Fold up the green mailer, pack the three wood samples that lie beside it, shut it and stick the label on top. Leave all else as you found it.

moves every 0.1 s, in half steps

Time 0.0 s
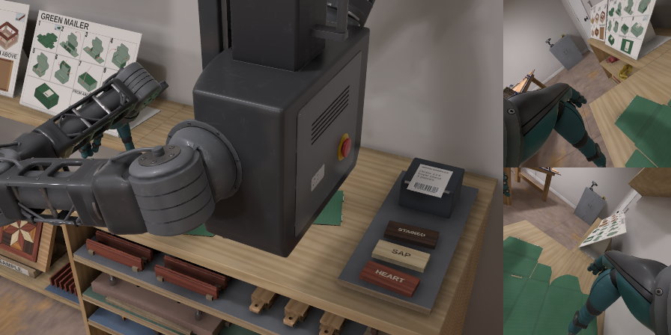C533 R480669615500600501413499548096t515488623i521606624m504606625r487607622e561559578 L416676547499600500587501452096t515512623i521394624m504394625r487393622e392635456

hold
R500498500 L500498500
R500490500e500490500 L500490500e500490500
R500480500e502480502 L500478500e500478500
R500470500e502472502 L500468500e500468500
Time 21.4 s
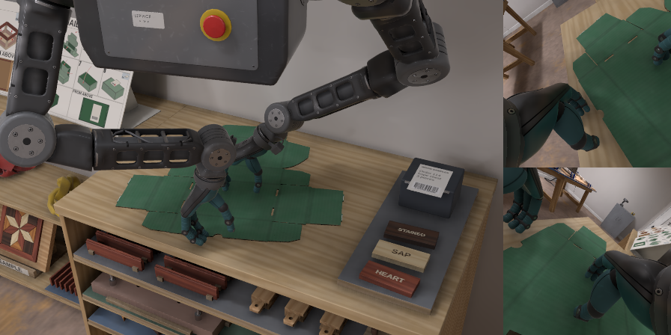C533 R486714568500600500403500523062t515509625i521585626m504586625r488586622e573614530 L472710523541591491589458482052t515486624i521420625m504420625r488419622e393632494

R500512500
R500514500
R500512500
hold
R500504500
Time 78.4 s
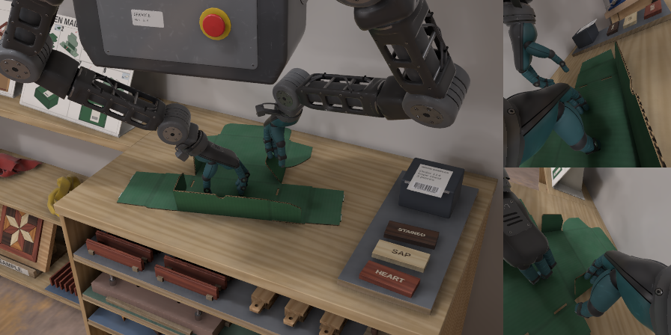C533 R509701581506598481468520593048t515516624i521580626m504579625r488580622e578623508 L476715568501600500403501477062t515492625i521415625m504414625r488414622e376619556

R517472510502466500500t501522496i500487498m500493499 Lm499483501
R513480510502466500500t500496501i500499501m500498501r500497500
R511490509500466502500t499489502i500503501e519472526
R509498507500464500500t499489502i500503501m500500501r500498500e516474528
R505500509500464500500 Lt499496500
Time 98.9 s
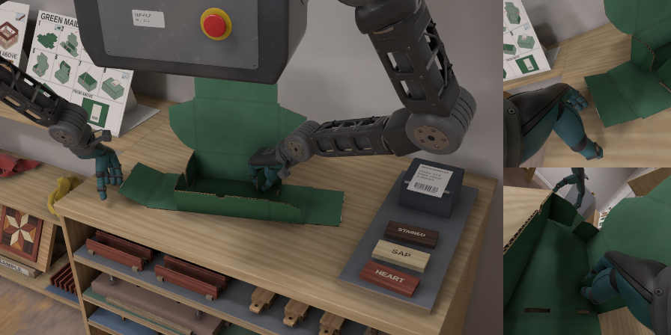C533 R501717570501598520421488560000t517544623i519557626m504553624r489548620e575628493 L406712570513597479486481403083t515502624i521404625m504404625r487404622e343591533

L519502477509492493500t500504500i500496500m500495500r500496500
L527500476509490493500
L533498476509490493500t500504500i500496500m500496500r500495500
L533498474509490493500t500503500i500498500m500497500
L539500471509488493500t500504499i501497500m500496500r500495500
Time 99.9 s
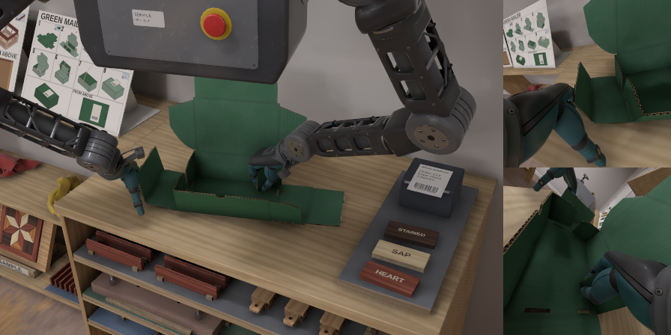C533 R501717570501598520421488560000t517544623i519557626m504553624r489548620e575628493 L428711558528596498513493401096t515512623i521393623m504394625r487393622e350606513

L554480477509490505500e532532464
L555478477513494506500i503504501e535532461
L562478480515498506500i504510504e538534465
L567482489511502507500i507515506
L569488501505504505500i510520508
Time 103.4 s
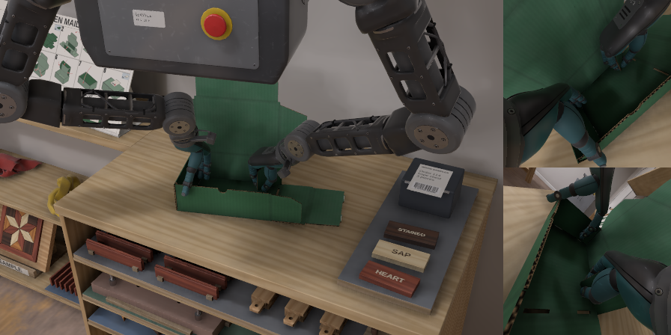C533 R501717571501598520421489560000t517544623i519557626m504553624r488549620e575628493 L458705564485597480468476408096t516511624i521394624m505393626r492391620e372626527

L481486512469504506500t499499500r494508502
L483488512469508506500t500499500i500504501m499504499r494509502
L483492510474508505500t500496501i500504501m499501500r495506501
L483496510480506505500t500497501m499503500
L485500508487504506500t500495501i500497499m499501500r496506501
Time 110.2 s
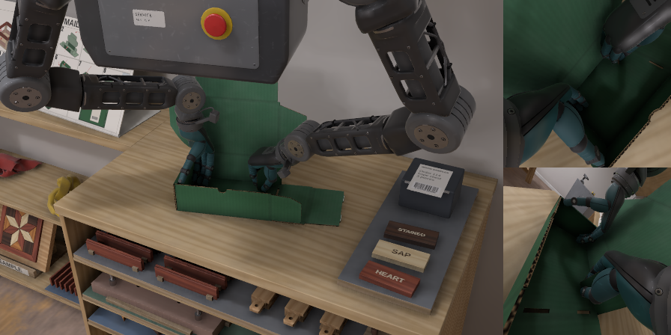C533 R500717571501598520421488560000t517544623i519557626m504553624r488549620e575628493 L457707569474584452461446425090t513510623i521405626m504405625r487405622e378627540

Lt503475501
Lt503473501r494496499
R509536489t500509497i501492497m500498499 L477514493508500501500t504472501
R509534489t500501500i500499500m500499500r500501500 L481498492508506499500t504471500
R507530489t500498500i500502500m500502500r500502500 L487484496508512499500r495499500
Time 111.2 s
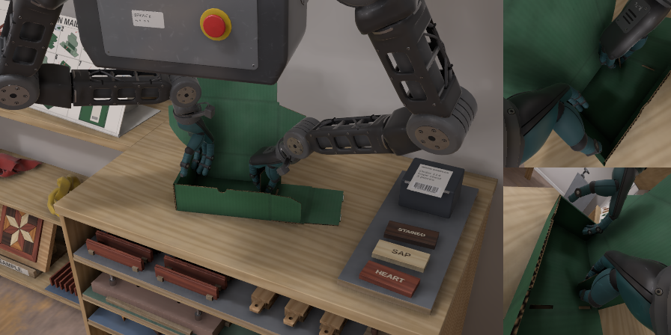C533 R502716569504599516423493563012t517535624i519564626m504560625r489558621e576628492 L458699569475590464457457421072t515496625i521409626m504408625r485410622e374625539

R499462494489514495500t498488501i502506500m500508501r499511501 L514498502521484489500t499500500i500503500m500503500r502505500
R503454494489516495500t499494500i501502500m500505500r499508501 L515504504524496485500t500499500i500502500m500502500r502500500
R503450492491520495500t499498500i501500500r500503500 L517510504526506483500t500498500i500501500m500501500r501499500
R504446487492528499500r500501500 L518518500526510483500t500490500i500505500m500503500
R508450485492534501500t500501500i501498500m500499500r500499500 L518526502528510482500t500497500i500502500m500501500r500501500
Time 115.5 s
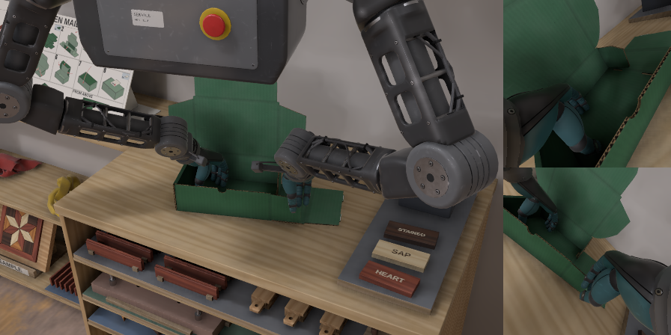C533 R516704531501600499511501599005t515537624i521557625m504557625r488558621e565621441 L467715571501600502442502419063t515494624i521416625m504415625r488413622e373627528

R521516552502498504500 Li500493500
R514504563 L496526497
R500500566 Lm501494501
R482498563i501502501e482532549 L496524497t501496501i500493500m501494502
R465498555e470532546
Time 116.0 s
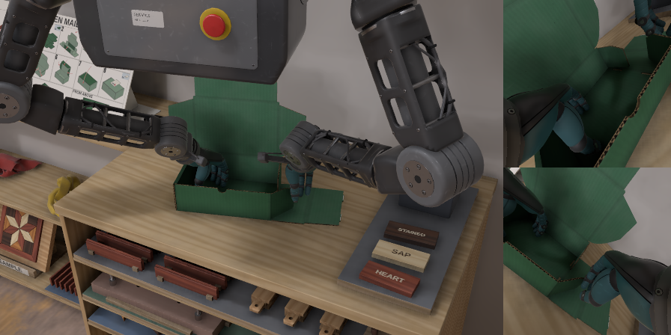C533 R517706547500600500511500599004t515537624i521556625m504557625r488558621e564627452 L467715571501600502441502419063t515493624i521415625m504415625r488413622e373627528

R451498543e458530538 Li500493500
R440498532e451528530 Lt501496500i500493500
R436498518 Lm500493502
R435498508
R443498495 Lt501495500
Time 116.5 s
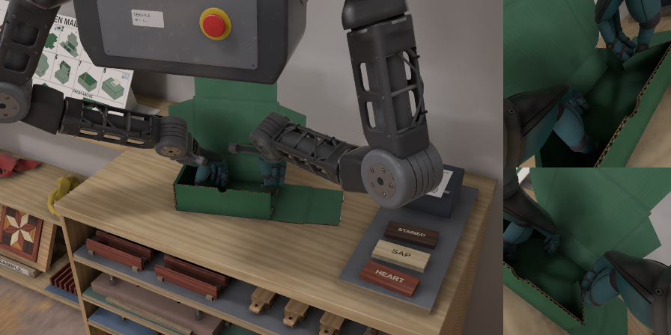C533 R501706555500600500511500599005t514537624i521557626m504557625r488558621e551634460 L467715571500600502441502419064t515493624i521413626m504415625r488413622e373627528

R454500486
R467500482i500499500 Li500495500m500493502
R478500483
R491500489t501499500
R499500496t501497500i499502499m500502500r500502500 Li500496500m500493502
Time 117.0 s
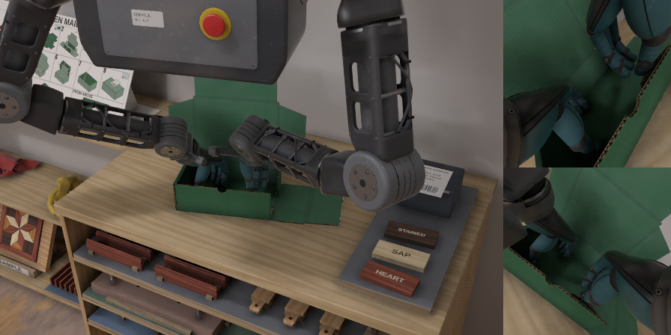C533 R492706552500600500511500599004t515538624i521557626m504557625r488558621e545635458 L467715571501600502441502419064t515493624i521413626m504414625r488413622e373627528

R517492506t501496500i500502499
R530482516t500494500i500504500m500504500r500503500 Lt501495501
R541474519498500500500t500494501 Lm500493502
R545466518494502501500t500493500i500504500m500504500r500504500
R550462514490502501500t500494500i500503500 Lt500496500m500496501
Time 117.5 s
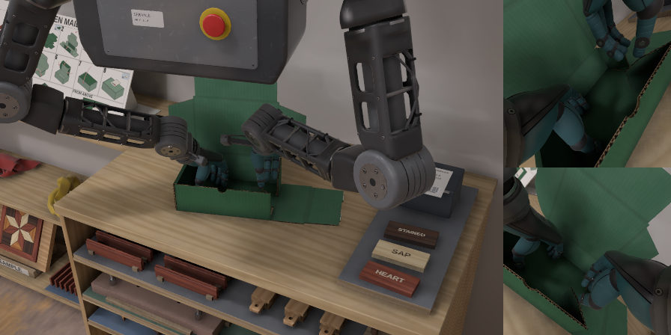C533 R500700556499600498511502599016t515530624i521561625m504561625r488562621e550634459 L467715571500600501441501419064t515492625i521413626m504414625r488413622e373627528

R554466511488502502500i500505500m500505500r500505500e538496515 Lt500494500i500501500m500500501
R561480506486502500500t500499500e542494515 Lt500490499i500504500m500502500
R569494503486502500500t500498500i500505500m500505500r500505500e542490513 Lt501487499i500505500m500503500
R574504497484504502500e545486506 Lt501487500m500502500
R578508492484504502500t500495500i500505500m500505500r500505500 Lt501491500m500501500
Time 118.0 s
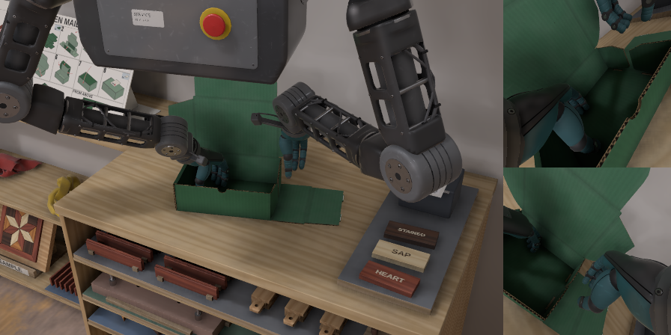C533 R517696557498599485514515598027t515526624i521568625m504568625r488569621e561632462 L467715571501600501441501419061t515492624i521414625m504416625r488413622e374627528

R575510490484502502500t500496500 Lt501494500i500502500m500500501
R573512489484502502500t500495500i500505500m500505500r500505500 Lt500495500m500499500
R573518487484504502500r500503500 L493526495t500497500i500501500
R573524485484504502500t500495500i500504500m500504500r500504500
R570532483484504502500i500503500r500503500 Lt500497501i500500501m500498501
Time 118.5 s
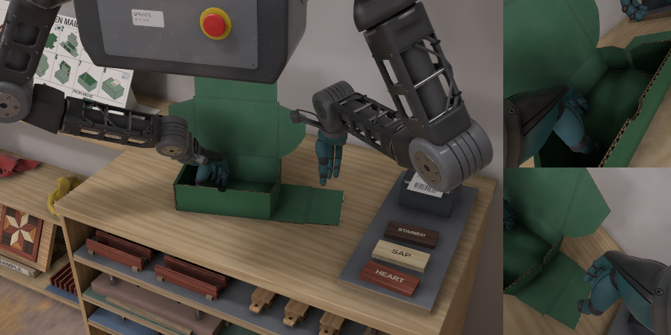C533 R537700553495596471516529594040t515520624i521574625m504574625r488575621e572627463 L467715571501600501441501419062t515493624i521415625m504417624r488413622e374627528

R564538484486502502500t500495500i500504500m500504500r500505500 Lt500498501
R551540487486502502500 L493526493i500499500
R535542491488502502500t500496500i500504500m500504500r500504500
R521542493490502501500r500502500
R511538495492500501500
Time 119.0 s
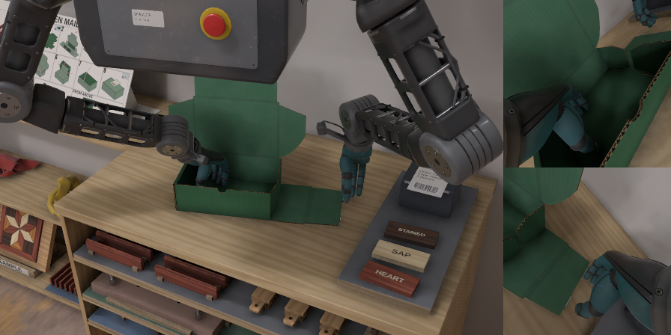C533 R549710550492591460518540590051t515514624i521580625m504580625r488581621e576626465 L468715571500600501441501419062t515493625i521415625m504417624r488413622e374627528

R505524495 Lt501498500
hold
hold
hold
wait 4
R501500496
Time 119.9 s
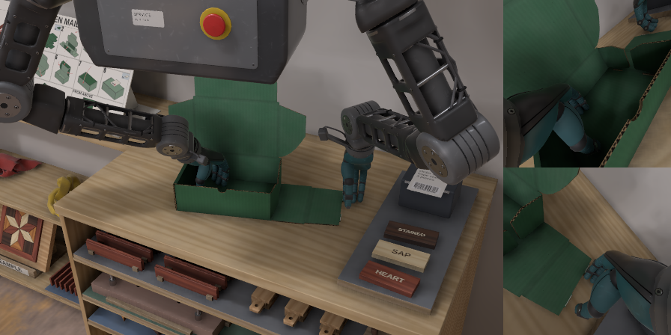C533 R549713549492591459517542589052t515513624i521580625m504580625r488581621e575627466 L468715571500600501441501419062t515493624i521415625m504417624r488413622e374627528

hold
hold
hold
R500504498
R500508498
R500510498
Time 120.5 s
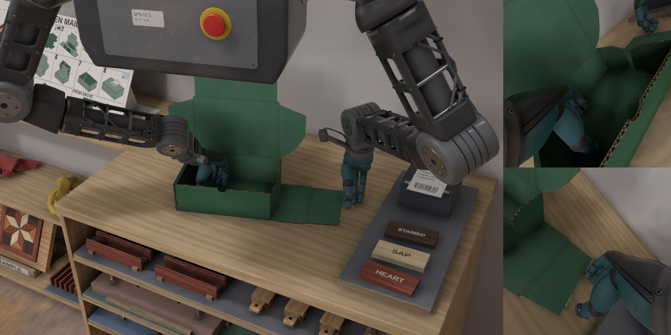C533 R549714549492591459517542589052t515513624i521580625m504580625r488581621e575627466 L468715571500600501441501419062t515493624i521415625m504417624r488413622e374627528

R499510496
R500500498
hold
R501500496
hold
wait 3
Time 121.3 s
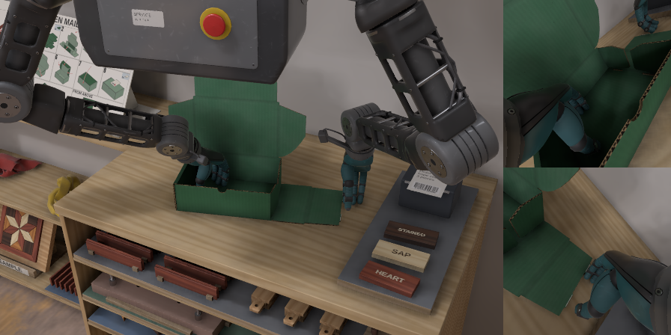C533 R549714549492591459517542589052t515513624i521580625m504580625r488581621e575627466 L468715571500600501441501419062t515493624i521415625m504417624r488413622e374627528

R498500496498502500500
R496500497
R494502499498502500500i499500500
R492502499
R490500499
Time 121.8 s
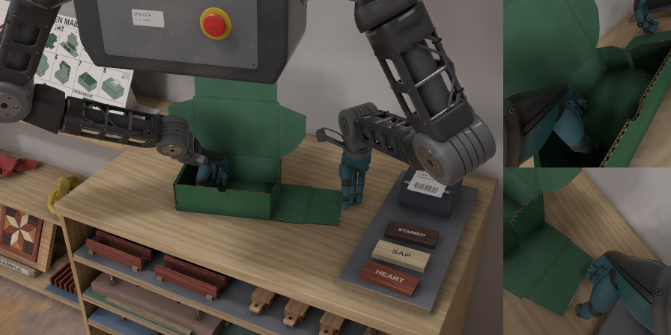C533 R548714549491590458519543588052t515513624i520580625m504580625r488581621e574627467 L468715571500600501441501419062t515493624i521415625m504417624r488413622e374627528

R490500499i500501501
R490500499i501501501
R500500498500500500500
hold
Ri502502500
Ri502502500
hold
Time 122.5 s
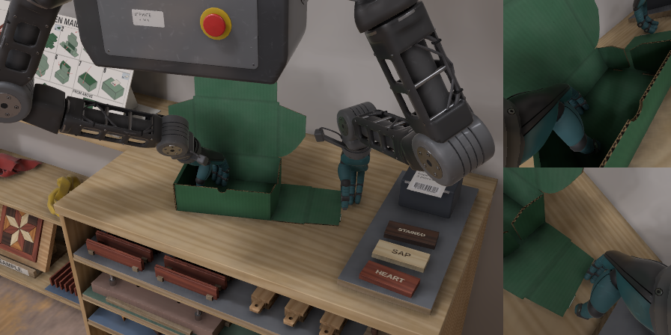C533 R548714549492590458519543588052t515513624i521579626m504580625r488581621e574628467 L468715572500600501441501419062t515493624i520415625m504417624r488413622e374627528

R498502498
hold
R494502497500498502500i502503500
R488504498501496504500
R484504498
hold
R486498498
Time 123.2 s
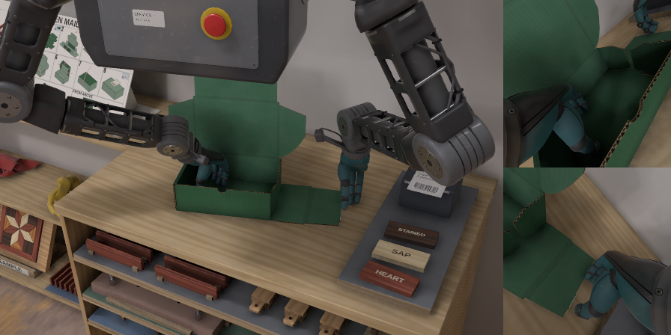C533 R548714549492591458518542589052t515513624i519579625m504580625r488581621e573628467 L468715572500600501441501419062t514494624i520416625m504417624r488413622e374627528

R486490498i504504500
R486478500
R482468502
R478464503i505502500
R474464501
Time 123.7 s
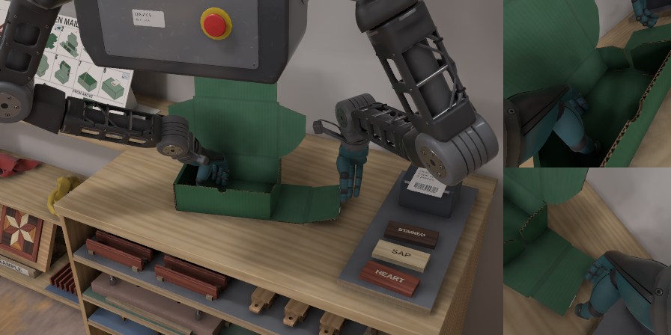C533 R546708549492590458519543589052t515513624i520580625m504580625r488581621e575627466 L468715572500600501442501419062t514494624i520416625m504417624r488413622e374627528

R470464502
R464468503501498504500i505503501
R460472503i505504501
R458476501i505505501
R466486498
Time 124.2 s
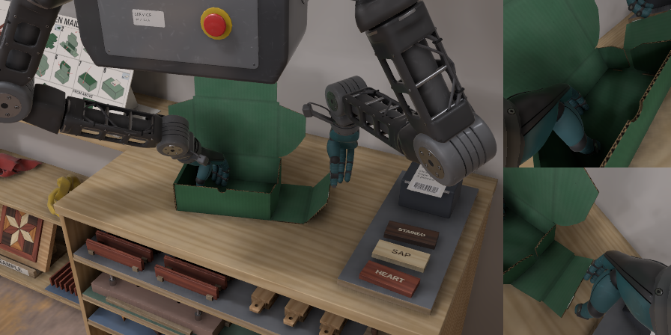C533 R540699551492591459519542589051t515513624i522578625m504580625r488581621e574628466 L468715572500600501441501419062t514494624i520416625m504417624r488413622e374627528

R477498497i504506501
R489504493i503507501
hold
Ri502509500m500501500r500501500
R509508489500496502500t500498500i502510500m500502500r500502500
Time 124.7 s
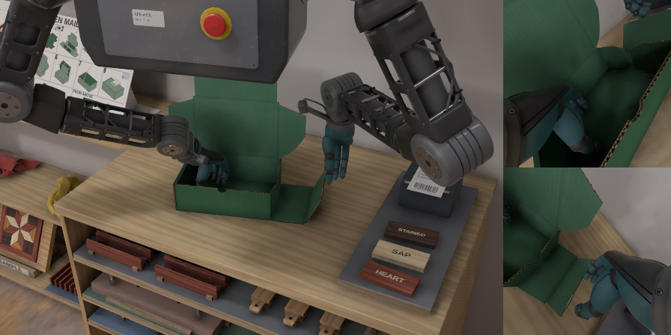C533 R538698552491591460518541589051t515513624i523578625m504581625r488581621e573628467 L468715572500600501441501419062t514494624i520416625m504417624r488413622e374627528

R534510482504494499500t500499500m500501500r500501500
R552518477510492503500t500496500i501513500m500504500r500504500
R560526478515492506500t500498500i499503500m500502500r500502500
R552540479515492510500t500495500i497500500m500505500r500505500
R534554484516492512500t500497500i497496500m500502500r500502500
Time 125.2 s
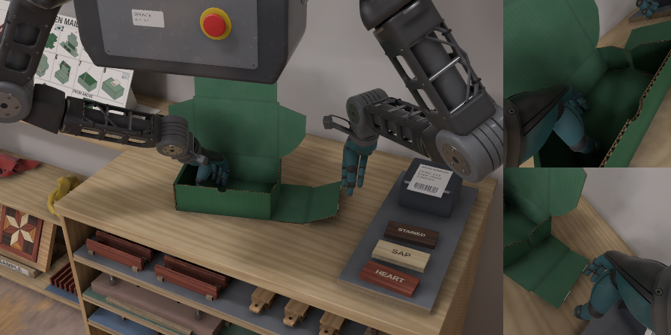C533 R550703547490594468510533594063t515509624i523589625m504585625r487585621e581620459 L468715572500600501441501419062t515493624i521415625m504417624r488413622e374627528

R518558486516492512500t500495500i498500500m500505500r500505500
R507552489516492512500t500499500i499499500m500501500r500501500
R493536491514492512500t500495500i500504500m500505500r500505500
R481516494511494511500t500499500i500501500m500501500r500501500
R469502498509496511500t500495500i500504500m500505500r500505500
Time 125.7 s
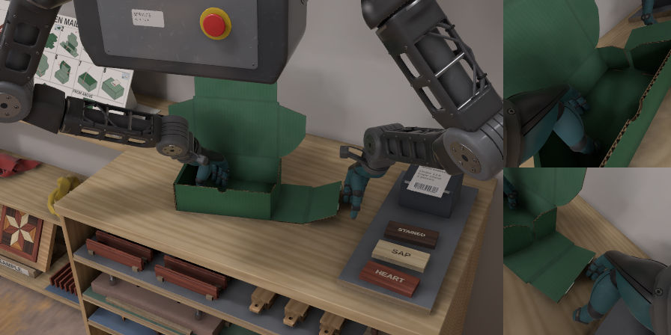C533 R550714545481596480500521598071t515504624i521590626m504590625r487591622e582618456 L468715572500600501441501419062t515493624i521415625m504417624r488413622e374627528

R460496501509498511500t500499500i500501500m500501500r500501500
R448494507507502511500t500496500i501505499m500503500r500503500
R443496511505508509500i501505499r500502500
R441494514505510505500i501504500
R443488513506510503500
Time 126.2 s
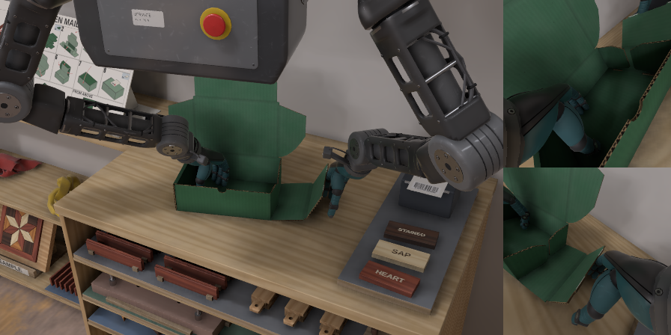C533 R536713548473595487503514599079t515500624i521595625m504593625r487594622e575622454 L468715572500600501441501419062t515493624i520415625m504417624r488413622e374627528

R450480517510508501500
R456474516514504496500i501500500
R454470516517502492500i502501500
R446468519517502492500
R442474520515504492500i504505499
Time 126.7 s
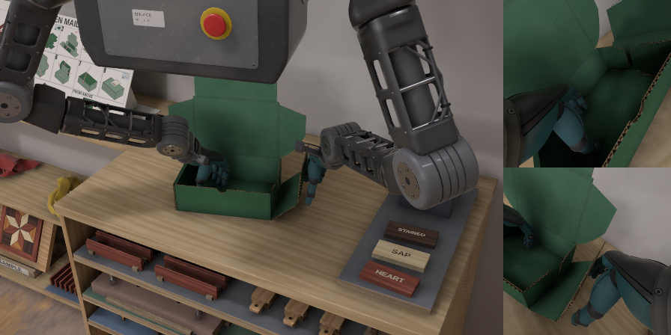C533 R524706553476597502509501600079t515499624i519593626m504593625r487594622e560627448 L468715572500600501441501419062t514493624i520415625m504417624r488413622e374627528

R448478519513504494500i504503499
R449480515518502498500
R455480512526500497500i502502500
R460480505528494494500
R464482501525482493500
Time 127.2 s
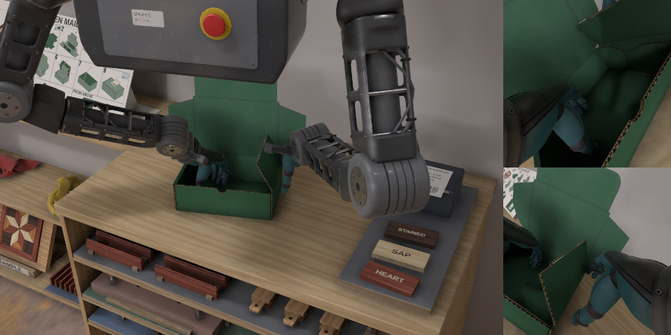C533 R512700558481596520509481598080t515499624i521595625m504593625r487594622e543628443 L467715571500600501441501419062t515493624i521415625m504416624r488413622e374627528

R467488498519472492500i502500500
R471498496511466491500
R475504495505462491500i502498501
R479506493499462492500i501497501
R483506494495462491500i501496501
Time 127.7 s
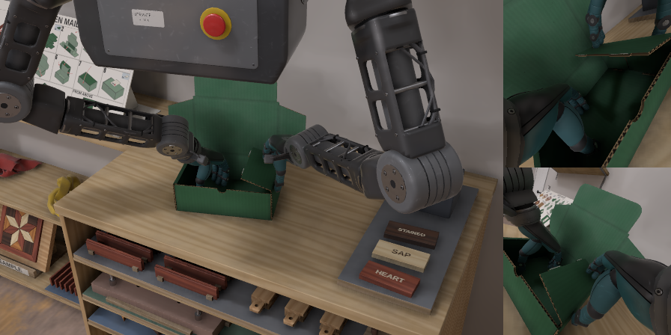C533 R505699558481595525478471593081t514499624i522597625m504594625r487594622e558628449 L468715572500600501441501419062t515493624i520415625m504417624r488413622e374627528

R485508494493462491500
R487510494488466487500i500497500
R487510492482472482500m501500501
R485512492479476477500i499500500
R487514494479476475500i499501500m501498501e519504572
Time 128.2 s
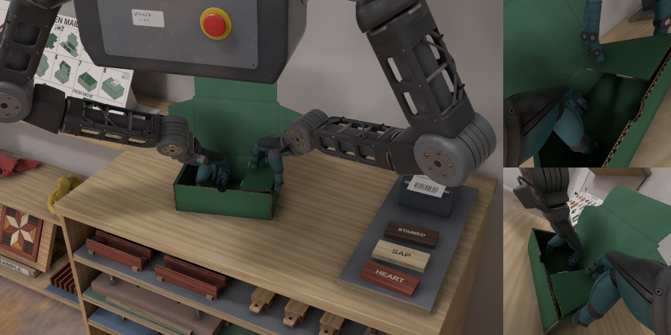C533 R502700557491599509450488585080t515499624i522593626m504596625r487594622e574627467 L468715572500600501441501419062t515493624i520415625m504417624r488413622e374627528

R492516497477482477500i499501500m501498501
R498518502473492477500m501498500
R496518501469500478500m501498500
R500514502469504480500m500499500
R504508501469510480500m499501500
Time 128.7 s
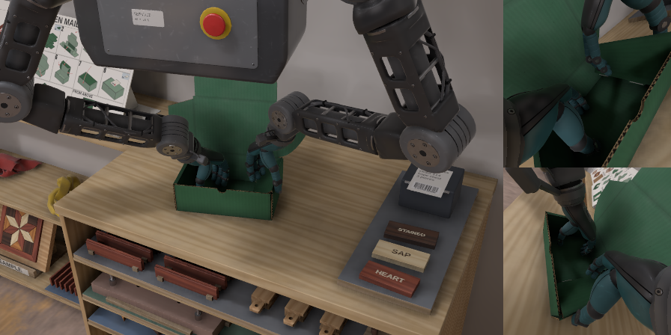C533 R501705557511598484445519581079t514499624i521593626m505593626r487595621e571631483 L468715572500600501441501419062t515493624i521415625m504417624r488413622e374627528

R506502503469514482500i500501500
R506498503470516484500
R510496501470518486500
R508494503476524489500r499496501
R504496503483530492500m500501500
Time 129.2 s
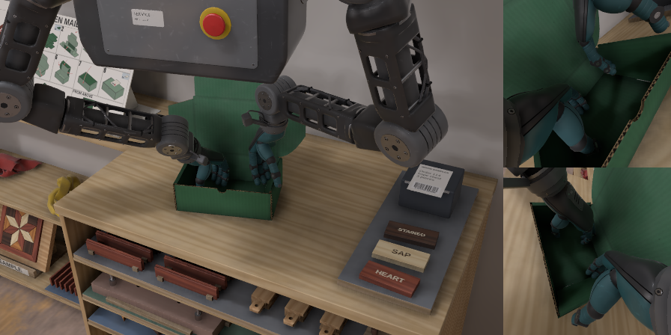C533 R502703557518588457462547580080t515499624i521594626m504594626r489600621e562634492 L467715572500600501441501419062t515493624i521415625m504416624r488413622e374627528

R505500505491534491500r498493501
R507502509495538493500r497492501
R509500509499530494500r497491501
Rr495490501
Rr494491501
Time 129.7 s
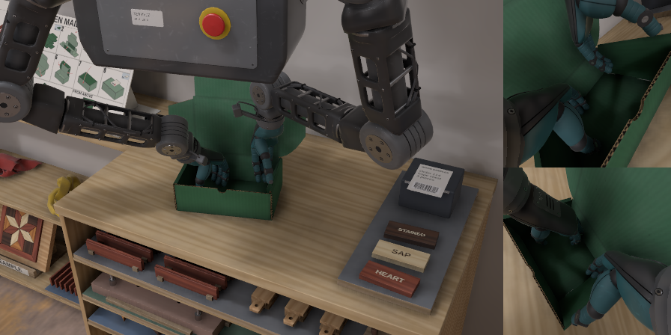C533 R501703559509586449482551584080t515499624i521594626m505595626r492598621e557636493 L467715571500600501441501419062t515492624i521414625m504416624r488413622e374627528

Rr493490501
R514504498
R516508498499506496500r492490501
R520512497499508494500r494490501
R522518497499510494500r494490502
